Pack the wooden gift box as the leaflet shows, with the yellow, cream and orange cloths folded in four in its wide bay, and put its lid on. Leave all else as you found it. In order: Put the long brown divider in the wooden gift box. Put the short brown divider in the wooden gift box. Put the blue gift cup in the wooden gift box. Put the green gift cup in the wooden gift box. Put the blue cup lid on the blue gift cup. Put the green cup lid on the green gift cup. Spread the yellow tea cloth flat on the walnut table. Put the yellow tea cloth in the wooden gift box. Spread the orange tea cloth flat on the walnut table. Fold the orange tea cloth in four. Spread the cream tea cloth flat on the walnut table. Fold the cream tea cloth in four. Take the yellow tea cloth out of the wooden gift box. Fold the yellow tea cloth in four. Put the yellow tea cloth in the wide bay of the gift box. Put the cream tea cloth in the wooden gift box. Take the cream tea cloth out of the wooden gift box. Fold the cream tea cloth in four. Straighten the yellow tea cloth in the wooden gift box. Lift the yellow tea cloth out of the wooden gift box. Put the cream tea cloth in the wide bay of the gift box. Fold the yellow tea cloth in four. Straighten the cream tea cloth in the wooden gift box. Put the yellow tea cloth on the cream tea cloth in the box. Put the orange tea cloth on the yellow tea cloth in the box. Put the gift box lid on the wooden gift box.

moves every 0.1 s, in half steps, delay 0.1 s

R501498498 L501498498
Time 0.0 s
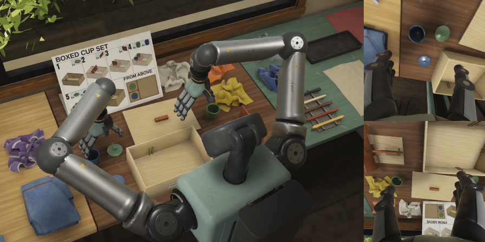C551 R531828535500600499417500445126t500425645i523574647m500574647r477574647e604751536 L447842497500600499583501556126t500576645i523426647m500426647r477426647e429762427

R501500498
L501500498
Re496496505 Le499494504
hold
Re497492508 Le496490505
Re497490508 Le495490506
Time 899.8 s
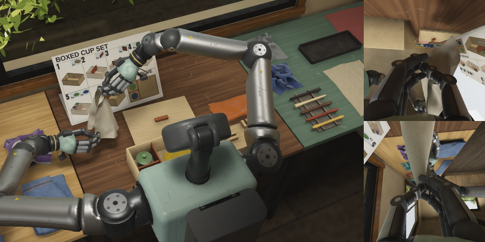C551 R450801527431564466544500410000t500493646i523497645m500508649r477496645e576759532 L438854511585531542456500590000t500502644i523499645m500488649r477499645e385799404

hold
hold
hold
hold
hold
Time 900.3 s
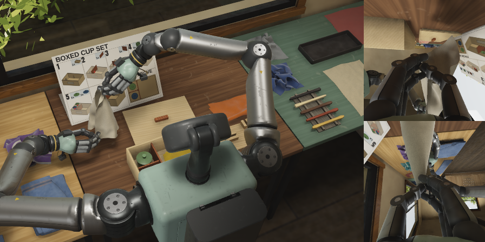C551 R450801527431564466544500410000t500493646i523497645m500508649r477496645e576759532 L438854511585531542456500590000t500502644i523499645m500488649r477499645e385799404

hold
hold
hold
hold
hold
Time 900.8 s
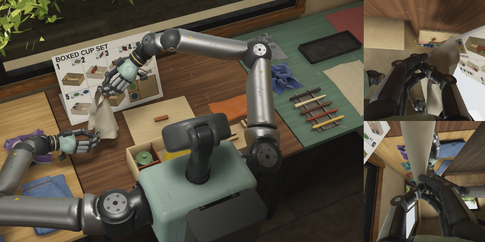C551 R450801527431564466544500410000t500493646i523497645m500508649r477496645e576759532 L438854511585531542456500590000t500502644i523499645m500488649r477499645e385799404

hold
hold
hold
hold
hold
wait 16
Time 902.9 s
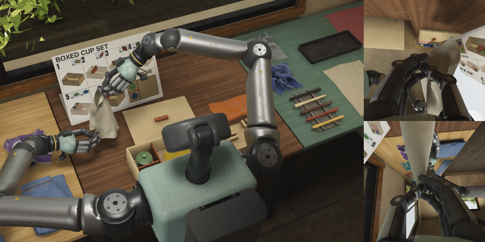C551 R450801527431564466544500410000t500493646i523497645m500508649r477496645e576759532 L438854511585531542456500590000t500502644i523499645m500489649r477499645e385799404

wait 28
R502500501501500498500 L497494500500500503500
R502504504 L492490501498500506500
R505506507502500494500 L484484500495500509500
R505508509503500492500 L479480501493500512500
R504508511506500492500 L473474502492500517500
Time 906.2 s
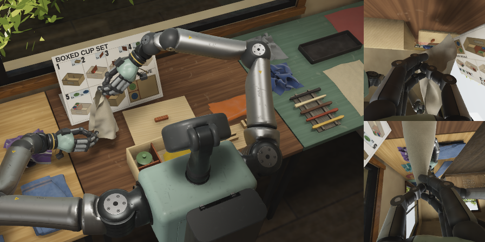C551 R450802528433567467544500410000t500493646i523497645m500508649r477496645e574757531 L435852511584536541456500590000t500502644i523499645m500489649r477499645e385795404

R506512512506500489500 L470472502491500518500
R507512513506500489500 L469470504491500518500
R506512515506500489500 L466470504491500518500
R506514515506500489500 L466470504490502520500
R504512514506500489500 L469472504490502520500
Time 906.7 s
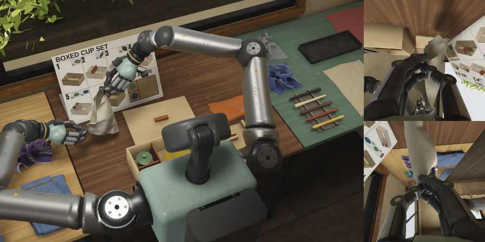C551 R451806532440575471544500410000t500493646i523497645m500508649r477496645e569753529 L425845512576553538456500590000t500502644i523499645m500489649r477499645e385787407

R506514515506500489500 L469468506491500521500
R503512515506500489500 L469468506491500521500
R503514515506500487500 L471468508490500520500
R502514514506500487500 L474468510488500521500
R500516516506500487500 L474464513488502521500
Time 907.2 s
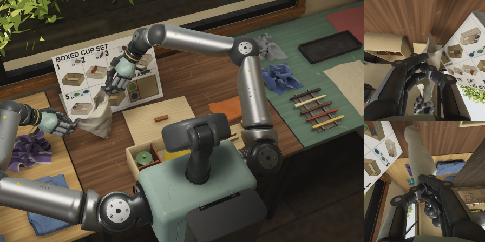C551 R451811537449582475544499410000t500493646i523497645m500508649r477496645e561750526 L415838514565569532456500590000t500502644i523499645m500489649r477499645e388775415

R500516516506500489500 L479462514488502521500
R500516516506500489500 L480462515488500521500e530440549
R500516516506500487500 L479464514487500523500
R499514514506500487500 L478464515489500524500
R497516513507500488500 L478464515490500523500
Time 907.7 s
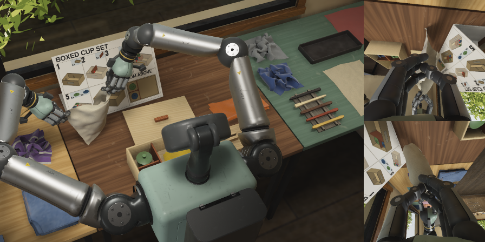C551 R451815542460589479545499410000t500493646i523497645m500508649r477496645e551748521 L408829518549584523456501590000t500502644i523499645m500488649r477499645e396760427

R499516514506500489500 L480468512490500520500
R500512513505500491500 L486470512490502515500
R500508510503500492500 L490476510492502514500
R501506506502500494500 L491480508494500513500
R502506504504500495500 L492484504495500509500
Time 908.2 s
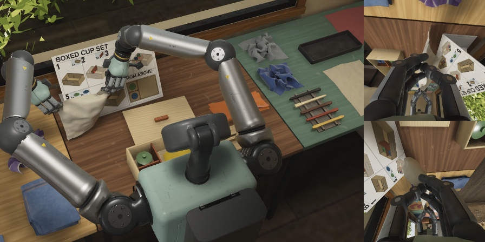C551 R450819546468593482544498410000t500493646i523497645m500508649r477496645e543748517 L402821522535592515457502590000t500502644i523499645m500488649r477499645e405750438

R503504502502500497500 L496488502498500506500
L500494500499500504500
hold
L504498498
hold
